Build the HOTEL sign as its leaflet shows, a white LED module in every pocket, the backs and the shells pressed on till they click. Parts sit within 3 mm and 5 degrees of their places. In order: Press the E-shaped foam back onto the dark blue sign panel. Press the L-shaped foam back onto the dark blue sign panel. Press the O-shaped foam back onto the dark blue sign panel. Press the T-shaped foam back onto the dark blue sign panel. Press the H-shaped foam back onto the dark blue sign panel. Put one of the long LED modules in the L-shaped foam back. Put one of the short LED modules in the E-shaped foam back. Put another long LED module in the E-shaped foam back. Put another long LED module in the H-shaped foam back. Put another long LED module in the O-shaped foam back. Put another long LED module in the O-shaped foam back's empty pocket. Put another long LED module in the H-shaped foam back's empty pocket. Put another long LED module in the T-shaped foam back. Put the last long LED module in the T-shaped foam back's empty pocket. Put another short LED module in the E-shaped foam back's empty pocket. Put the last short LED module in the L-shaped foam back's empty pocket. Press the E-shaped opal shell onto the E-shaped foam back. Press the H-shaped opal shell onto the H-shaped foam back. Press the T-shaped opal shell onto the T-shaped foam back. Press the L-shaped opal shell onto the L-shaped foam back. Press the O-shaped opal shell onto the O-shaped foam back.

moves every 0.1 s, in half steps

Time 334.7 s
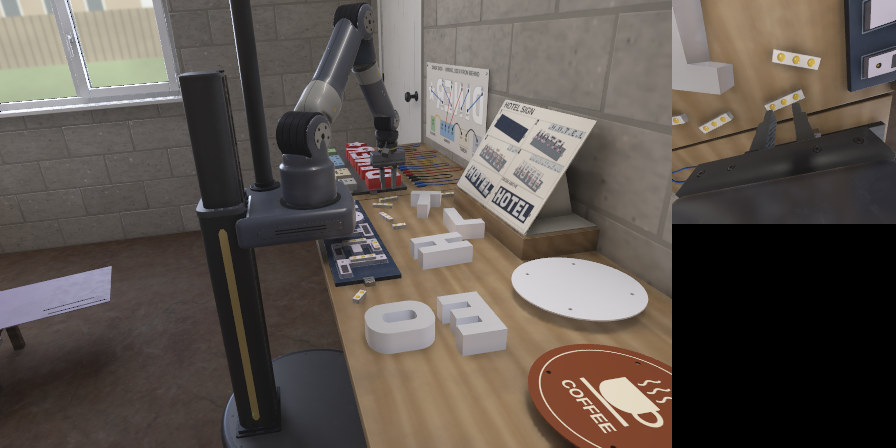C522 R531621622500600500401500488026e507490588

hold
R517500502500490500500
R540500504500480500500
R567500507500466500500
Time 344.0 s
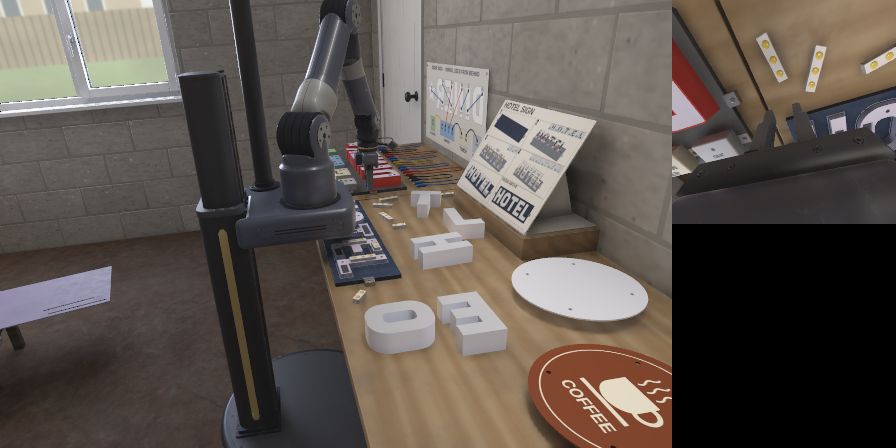C522 R517619622499600500509500400027e499486588

R606504516501502497500
R607504514501504497500
R609504510
R608506506500504500500
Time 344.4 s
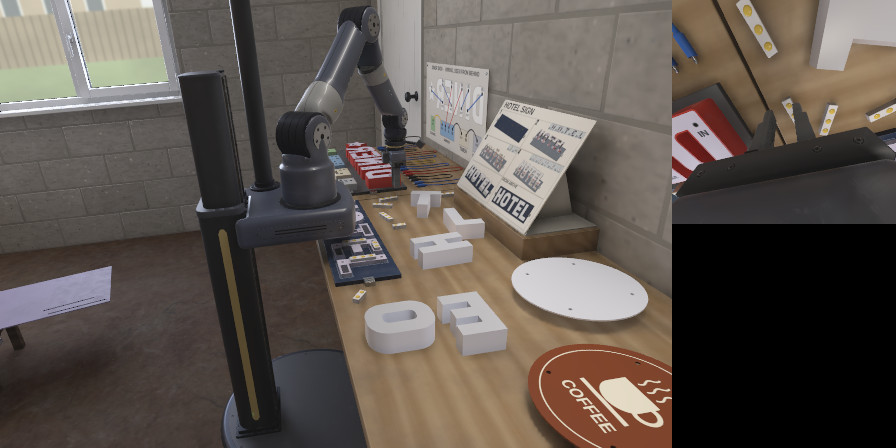C522 R541620625499600500507500400027e512493588

R605504501
R606504498499502498500
R608506495501504497500
R606508491
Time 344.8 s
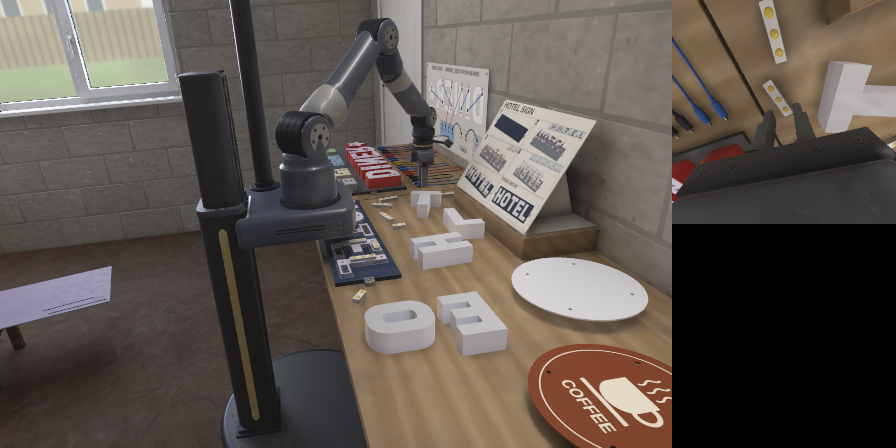C522 R564621626499600500504500400027e524502586

R595506488502504499500
R582506488
R561506491499502498500
R539506493
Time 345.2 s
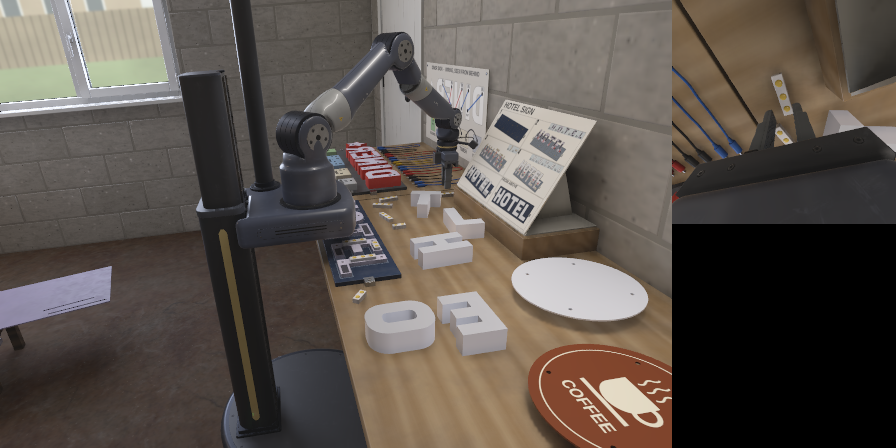C522 R582623624499600500502500400027e533510584

R518504495
R504502495
R499500498
hold
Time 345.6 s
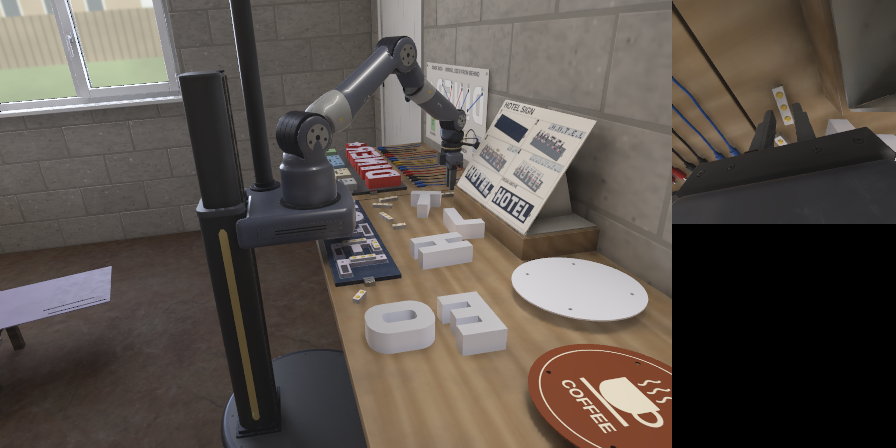C522 R585624623500600500502500400027e534512584

hold
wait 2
R499512498
R497526499
R497528499
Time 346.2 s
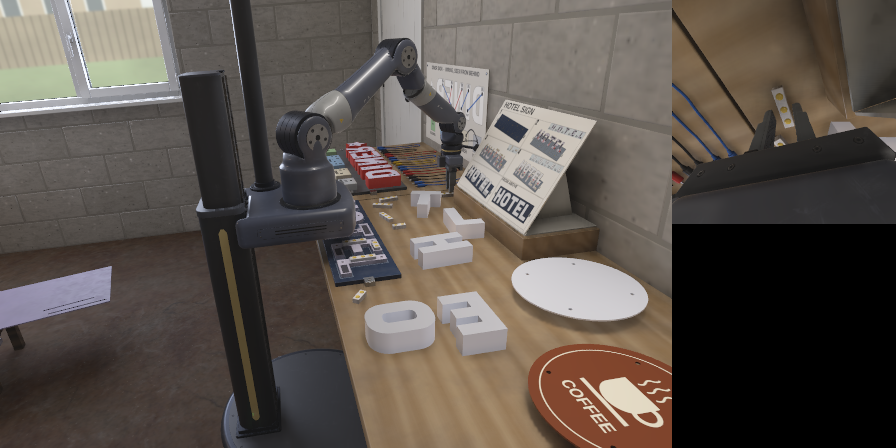C522 R585627623500600500502500400027e535514584

R499520498
R498510496
hold
hold
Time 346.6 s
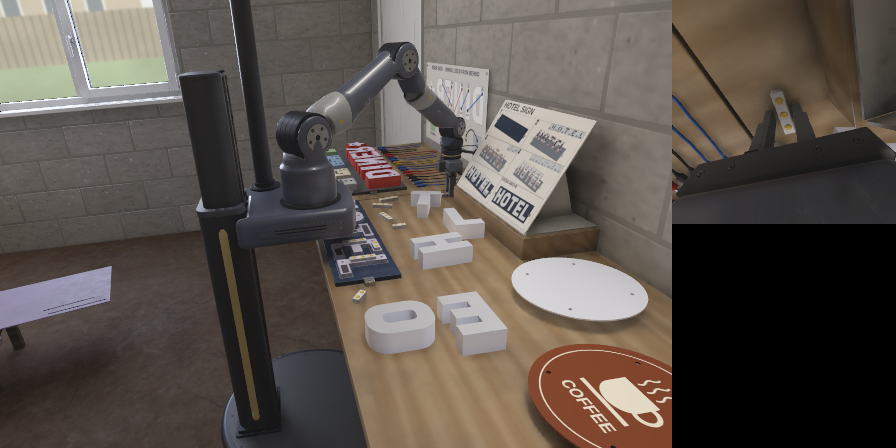C522 R585630623500600500502500400027e535516585

hold
R499498498500500500481
hold
hold
hold
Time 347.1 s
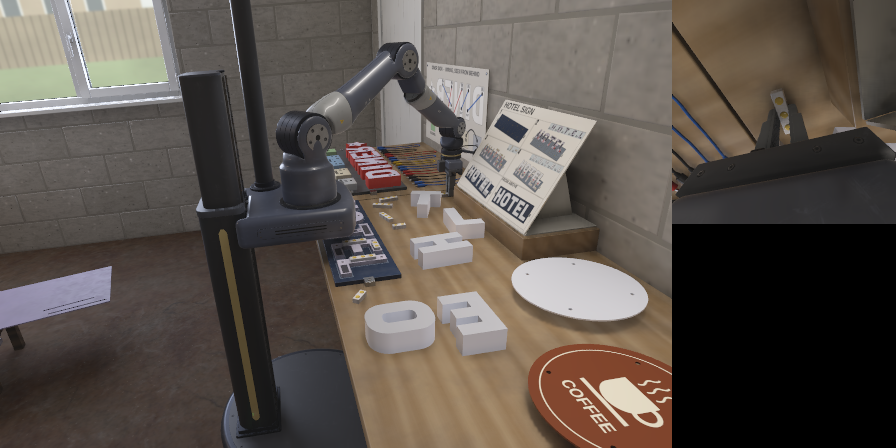C522 R585630623500600500502500400015e535516585

hold
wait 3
R496488497
R495472496
R484454486
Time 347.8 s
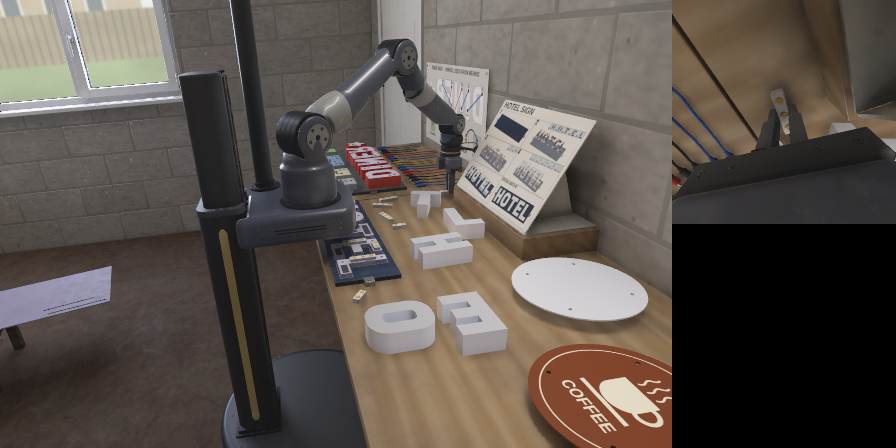C522 R584627623500600500502500400015e534514584

R467442468500498500500
R450440452
R437450441500496500500
R428464432
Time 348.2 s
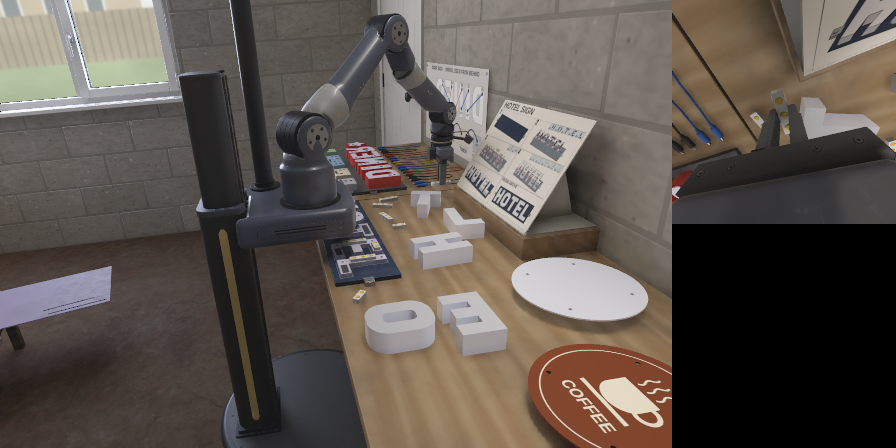C522 R575616614500600500504500400015e527498578

R423476428501496502500
R420486427501496502500
R420494427498496501500
R420500427498496501500
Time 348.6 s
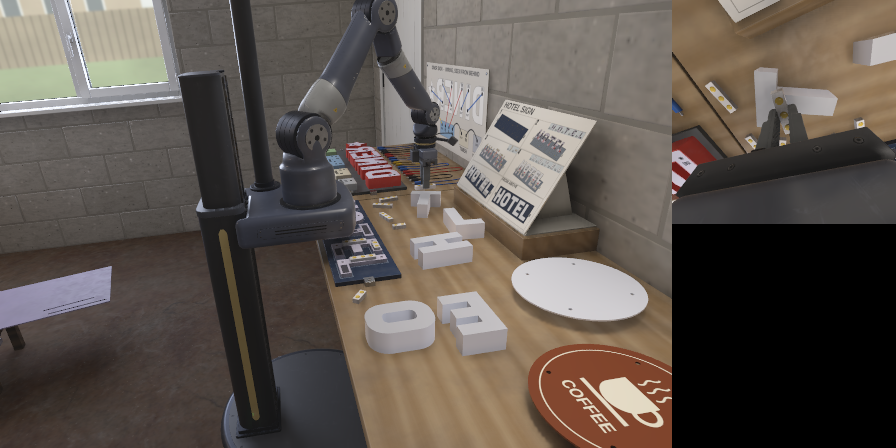C522 R556613596500600500507500400015e519486570

R421502428500494500500
R420506427
R423512428500496500500
R429518434498496501500
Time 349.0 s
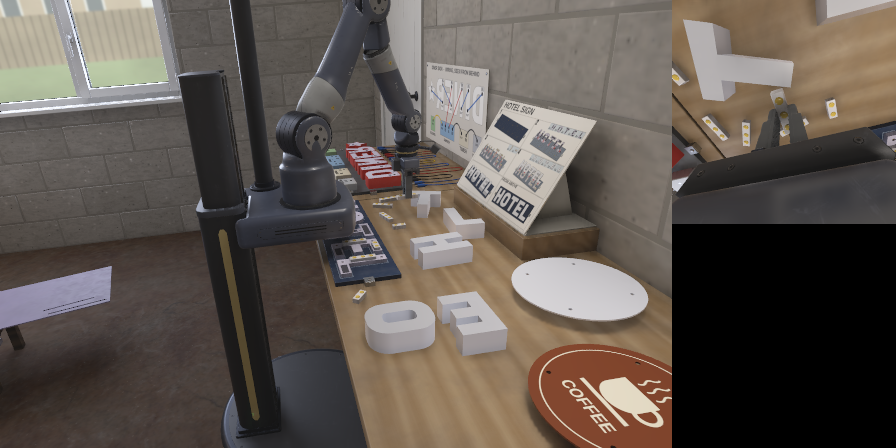C522 R539616581500600501511501401015e514480564

R438522442498496501500
R455524458
R473524474
R486518487
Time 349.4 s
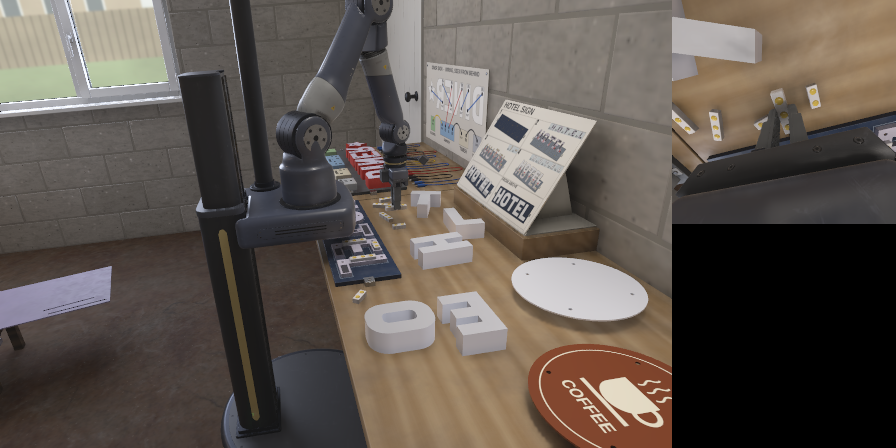C522 R531620574500600500512500401015e516480564

hold
hold
hold
B496500500
